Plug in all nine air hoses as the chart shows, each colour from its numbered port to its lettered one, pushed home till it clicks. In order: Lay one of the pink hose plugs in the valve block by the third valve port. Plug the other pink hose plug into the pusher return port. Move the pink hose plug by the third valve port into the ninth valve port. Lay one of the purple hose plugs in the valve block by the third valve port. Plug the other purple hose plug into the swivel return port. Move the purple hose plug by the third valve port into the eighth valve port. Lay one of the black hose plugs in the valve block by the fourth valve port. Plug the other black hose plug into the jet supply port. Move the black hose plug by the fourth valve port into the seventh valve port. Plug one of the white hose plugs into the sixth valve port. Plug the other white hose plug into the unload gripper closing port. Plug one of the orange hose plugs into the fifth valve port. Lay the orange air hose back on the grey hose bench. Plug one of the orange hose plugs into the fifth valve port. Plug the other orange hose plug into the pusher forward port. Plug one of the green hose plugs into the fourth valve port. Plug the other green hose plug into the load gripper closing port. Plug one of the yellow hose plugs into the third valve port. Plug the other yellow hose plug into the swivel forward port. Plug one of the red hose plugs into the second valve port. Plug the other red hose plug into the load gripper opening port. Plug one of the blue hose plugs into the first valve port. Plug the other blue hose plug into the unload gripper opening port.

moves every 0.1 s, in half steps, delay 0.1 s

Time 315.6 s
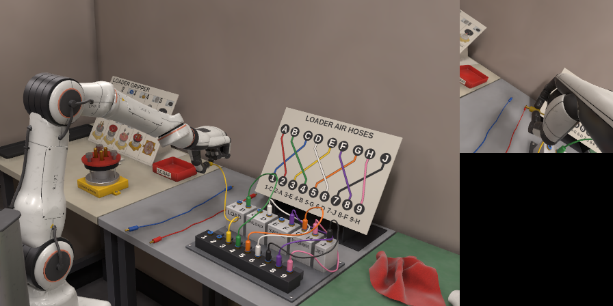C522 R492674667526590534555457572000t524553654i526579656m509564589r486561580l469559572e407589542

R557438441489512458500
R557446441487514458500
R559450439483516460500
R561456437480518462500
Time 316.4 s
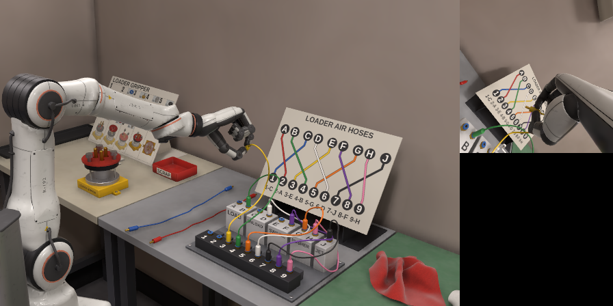C522 R521653638574567499547450573000t524553654i526579656m509564589r486561580l469559572e402588534

R573492433468528478500
R577508437466528484500
R571536449462526490500
R558572469458522497500
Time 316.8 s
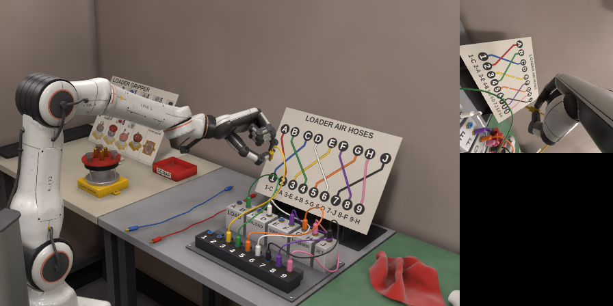C522 R538654623577555468556464574000t524553654i526579656m509564589r486561580l469559572e409590542

R538598494458516501500
R522610510458512503500
R512608516462508504500
R506596514470504504500t504525486i505475484
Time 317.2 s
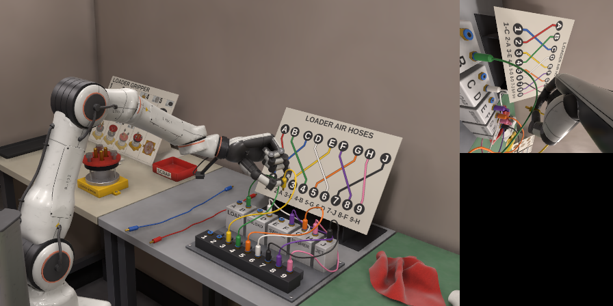C522 R544676622572544446564488576000t524553654i526579656m509564589r486561580l469559572e422597559

R504582508478502504500
R502562502486500504500i505476485r499501499
R498544500492500504500t503523488i504478487
R498518500t503521489i504480488l500500499
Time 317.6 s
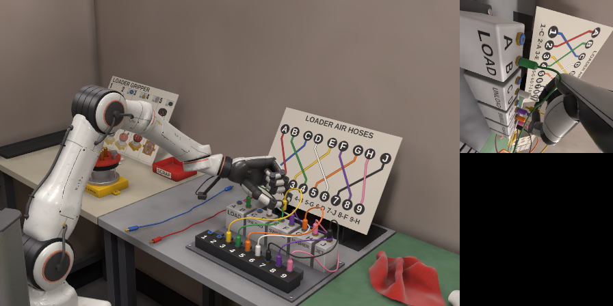C522 R545690623569539439566500575000t524552655i526579657m509564589r485561580l469559572e427603568

R498504500t502516492i503484491m500501498r500501498l500501499
Rt502512494i502487493
Rm500500499r500500499
Rm500499501
hold
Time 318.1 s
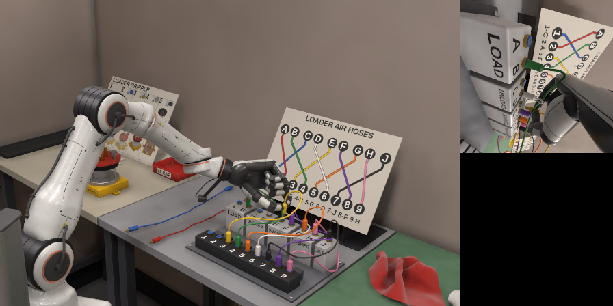C522 R545691623569539440566500575000t524552655i526579657m509564588r486562578l468560571e427603568

R496496500
hold
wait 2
R498500498
R498504500
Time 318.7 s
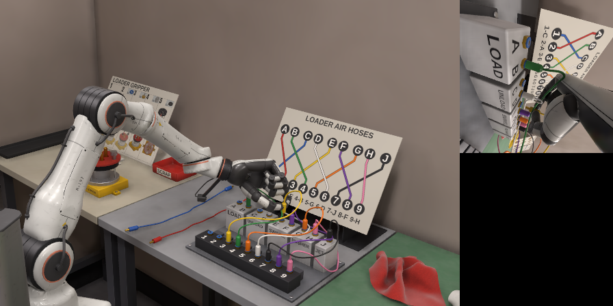C522 R544691624569539440566500575000t524552655i526579657m509564588r486562578l468560571e427603568

R496508502
R496508502
R496508500
R498510498
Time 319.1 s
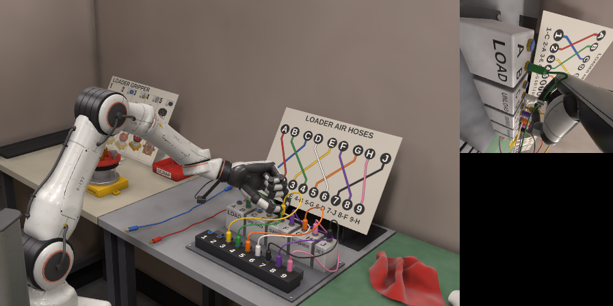C522 R544693624569539440566500575000t524552655i526579657m509564588r486562578l468560571e428604569

R498510498
R498506498
Rt502515493i503486492m500500501r500500501l501499501
Rt503518491i504483490
Rt503520489i504481488
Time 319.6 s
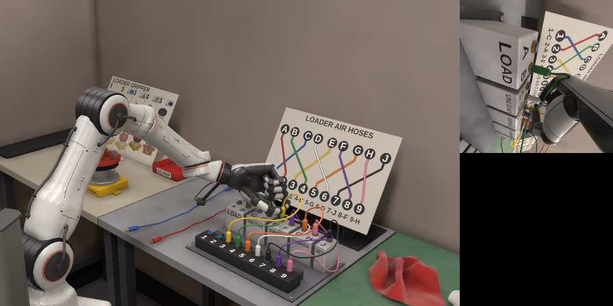C522 R544694624569539440566500575000t524552655i526579657m509564589r486561579l468560572e428605570

Rt504523487i505478486
R498504498t505526485i506475483
R498510498500498498500
R498512498
R498512498500500498500t505527485
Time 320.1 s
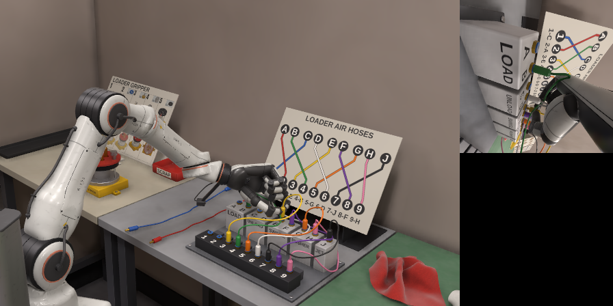C522 R544695624570539440565499576000t524552655i526579657m509564589r486561579l469559572e428605570

hold
R498506498
hold
R498508498
R498512496
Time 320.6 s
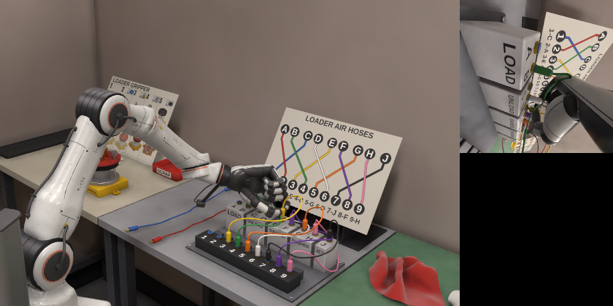C522 R544695624570540440565499576000t524553655i526579657m509564589r486561579l469559572e428605570

R496516496
R496520496
R496524494
R496528494
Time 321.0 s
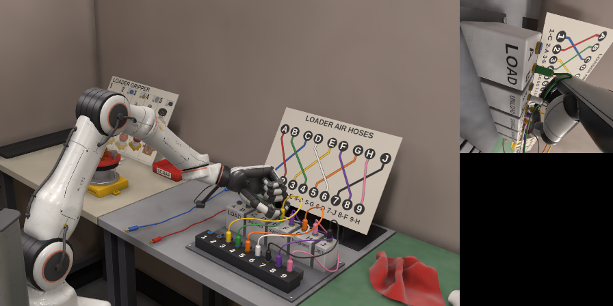C522 R543696624570540441565498576000t523553655i526579657m509564589r486561579l469559572e428605570

R496530494
R496534494
R498528494
hold
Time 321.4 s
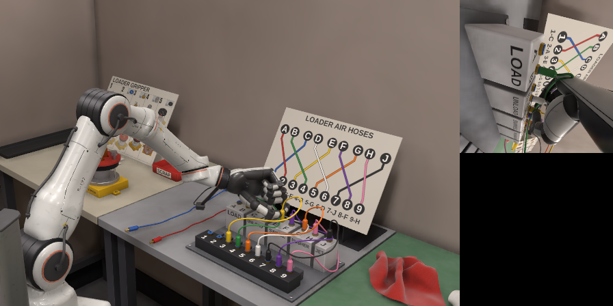C522 R543697624570541441565497576000t522553654i526579657m509564589r486561579l469559572e429605570

hold
R498514496t506523487i505477485m500500501r500500501l500500501
R500502498t504511494i502488492m500499507r500500504l500500504
R500498498t503498499i500503498m500497511r500497507l501498507
R496496500t502493500i499508499m500499509r500496511
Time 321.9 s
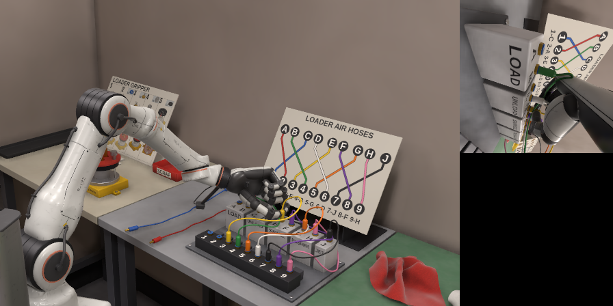C522 R543697624570541441565499576000t524553654i526580656m509561595r486560584l469559576e428605570

R484478510t501492501i499509500m500500506l501499504
R468456522t500493501i499507501m500500506r500499506l500500502
R452434533t500498500i500502500m500501507r500500503l500500502
R443420541500500500500i500499500l500500502
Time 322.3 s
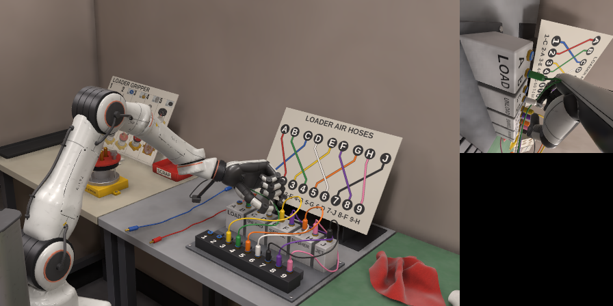C522 R538689629570539441565499576009t525545655i525589657m509561604r486557593l469557581e424603569

R435416541500494510500m500501502l500500502
R430418537498486520500
R428432527498482528500m500500499l501499501
R426452517498478534500l501499501
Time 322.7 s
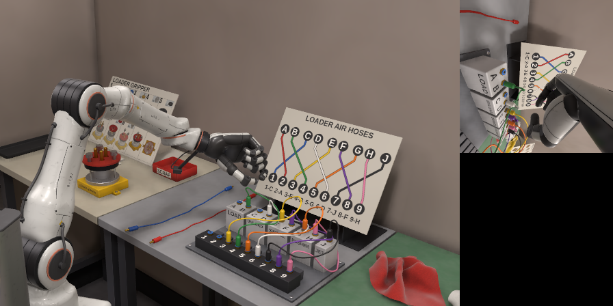C522 R523673637570547446557508582008t525545654i525588657m509562606r486557594l469557583e415596560

R428470507498476536500
R430484501500476536500l501499501
R434496495500478538500
R440502491500478536500l500499501
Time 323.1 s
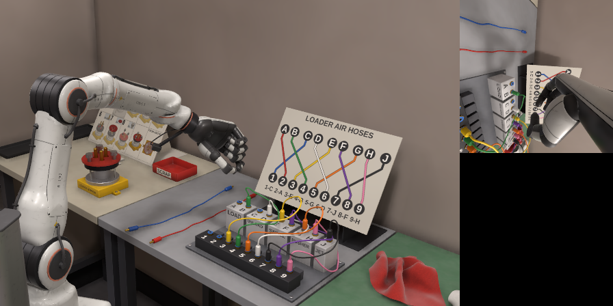C522 R507671639565564458537522590008t525545654i525588656m509562605r486557594l470556584e408591548

R446508489500478536500
R448512487500478536500
R452516487500478536500
R456516487500478536500
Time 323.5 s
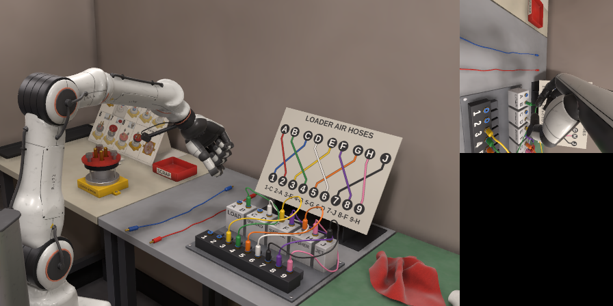C522 R495674637554578468514529594008t525546654i525588656m509562605r486557594l469555584e406589542

R456520489500478538500
R456522491498478538500
R456526491498478538500
R456532489498476538500
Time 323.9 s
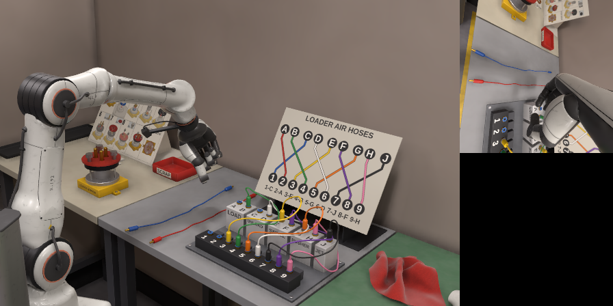C522 R484680635537589474489531594008t525545654i525588656m509562605r486557594l469555584e407590541

R456536489499474540500
R456538489499474542500
R454544491499474544500
R452550491499474544500
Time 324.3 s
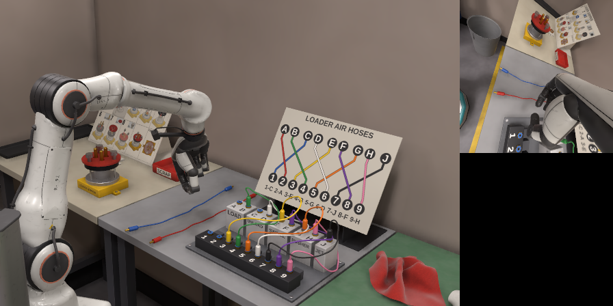C522 R472689634514597479462525589008t525545654i525588656m509562605r486557594l469555584e414591547

R450558491497472544500
R450562491497472544500
R452570491497474542500
R454576491498476538500
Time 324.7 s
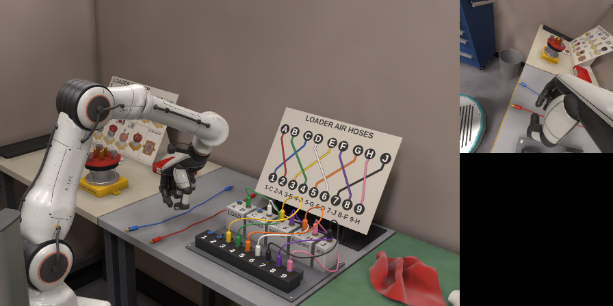C522 R460703632489597477438511577008t525545654i525588656m509562605r486557594l469555584e425598557

R460574493498482532500
R470572494498486524500
R482560496498492512500
R490548496
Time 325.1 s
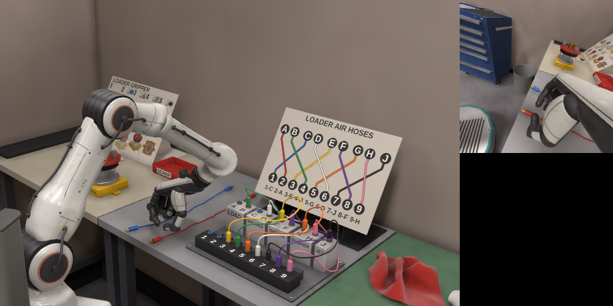C522 R453718631475593474428500569008t525545654i525588656m509562605r486557594l469555584e434606566

R496524496
hold
hold
R498498498
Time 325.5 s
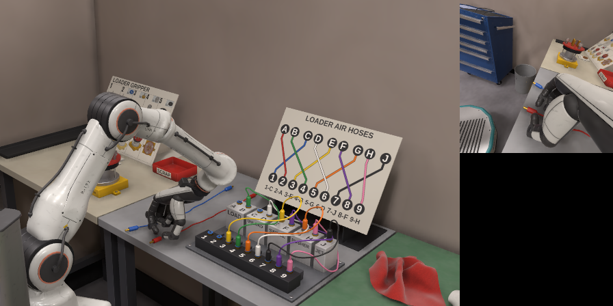C522 R452721631475593474428500570008t525545654i525588656m509562605r486557594l469555584e435607567

R496502496500502500500
R494506496500506502500
R494508494500506502500
R494506494500506500500
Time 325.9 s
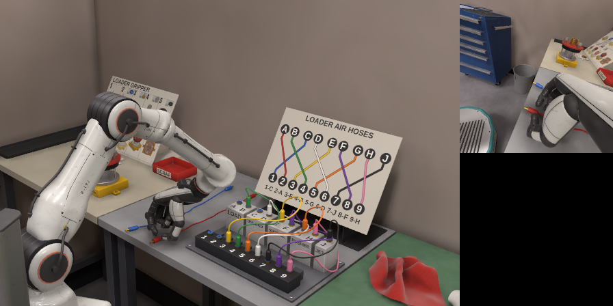C522 R451723630473593474430500572008t525545654i525588656m509562605r486557594l469555584e435606567

R496506494
R498506496
R500506498
R500508500
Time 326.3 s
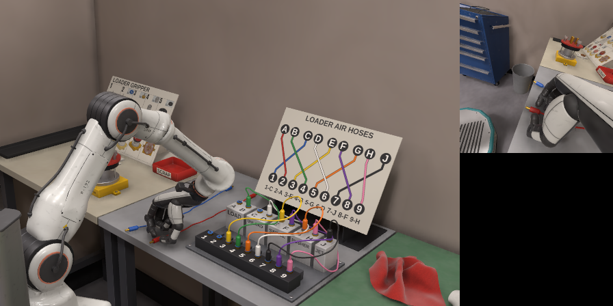C522 R451724630473593474431500573008t525545654i525588656m509562605r486557594l469555584e435606567

R500508500
R498506498
R498498498
Rt499500501
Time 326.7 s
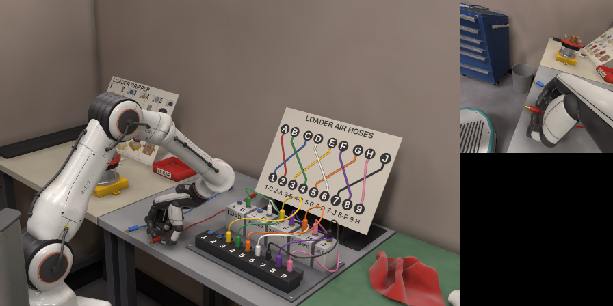C522 R451725630473593475432500573008t525546654i525587656m509562605r486557594l469555584e436607567

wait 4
Rt500504500i501496500
Rt500505500i501495500
R500498498i500495500
Rt500503500i500495500
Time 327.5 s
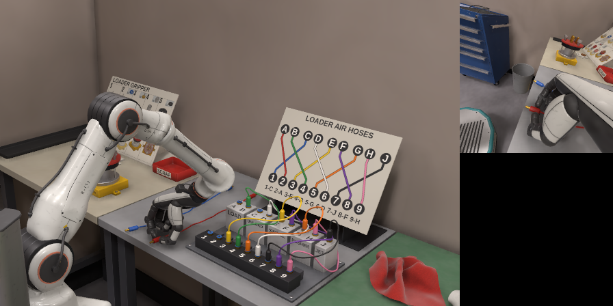C522 R451725630473593475431500573002t525550654i526584657m509562605r486557594l469555584e436607567

Ri500498500
Rt500505497i501494497m500500499r500500499l501500499
Rt502514492i503485491m500500496r500500496l501501497
Rt503523487i505477485m500499495l501501496
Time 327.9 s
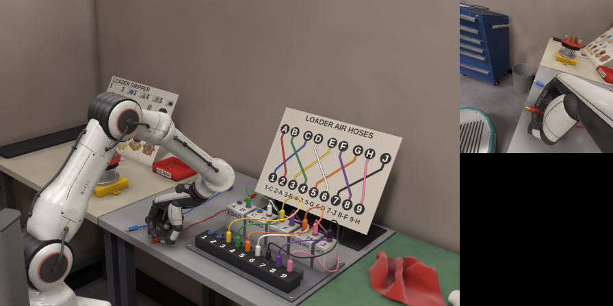C522 R451725630473593475431500573000t524551654i526581656m509562604r486557593l470555584e436607567

Rm500500495r500500496l501501496
Rt503524487i504478487m500500495r500500496l501501496
Ri505478487m500500496r500500496
R498496498m500500496r500501496l500501497
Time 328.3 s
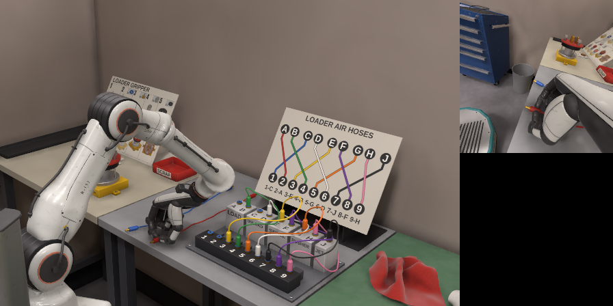C522 R451725630473593475432500573000t525553654i527580656m509562598r486557588l470557578e436607567

R496486500i504477486m500500496r500501496l500501497
R490462506m500500496r500501496l500501497
R480436518500502498500m500500496r499501496l500501497
R466418532500506492500
